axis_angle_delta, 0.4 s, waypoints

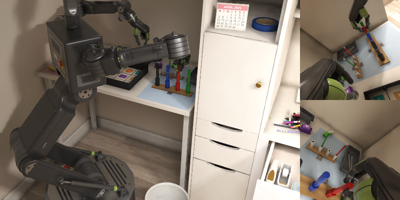R 524 -83 140, -1 0 -100, 90 44 -1, 10, tips 15 34 124, 24 59 125, 6 59 125, -10 42 56, -22 42 51. L 454 184 194, -1 -1 -100, -71 70 0, 8, tips 15 -30 124, 15 -63 125, 7 -43 74, -9 -40 66, -21 -39 59. Base. Camera -402 -1419 1006, 41 73 -55, 87 -49 0

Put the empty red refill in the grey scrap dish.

right position: 0.1 0.1 0.0; rotation: 0.00 -0.01 -1.00 47.7; gripper: 2.2; thumb: 0.0 -0.6 0.0; index: 0.0 0.6 0.0; middle: 0.0 0.6 0.0; ring: 0.0 -0.1 0.6; little: 0.1 -0.2 0.6
left position: 0.0 0.0 0.0; gripper: 0.7; thumb: 0.0 0.0 0.0; index: 0.0 -0.1 0.0; middle: 0.0 0.0 0.0; ring: 0.0 0.0 0.0; little: 0.0 0.0 0.0
base: 0.0 0.0 0.0
